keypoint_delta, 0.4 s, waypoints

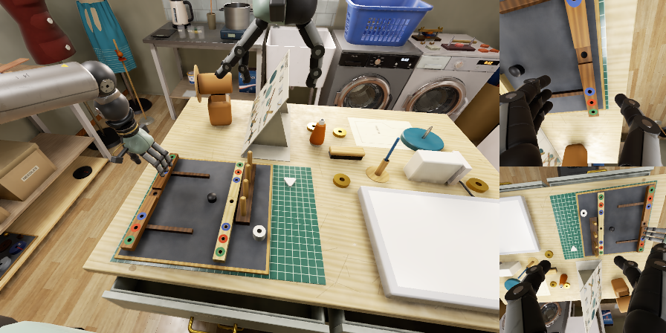R 51 169 388, 0 100 0, -99 0 14, 100, tips 0 -61 146, 23 101 131, 0 57 147, -23 101 131. L -333 523 511, 8 99 7, -93 5 35, 100, tips 0 61 146, 23 -57 147, 0 -57 147, -23 -57 147. Base. Head 8 46. Camera 673, 0 72 69, 100 0 0

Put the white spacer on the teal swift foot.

R500500499473499504526499497t500511500i500502498m500482499r500502498 L506541516503496452464507516t500489499i500518500m500518500r500518500 B500500500
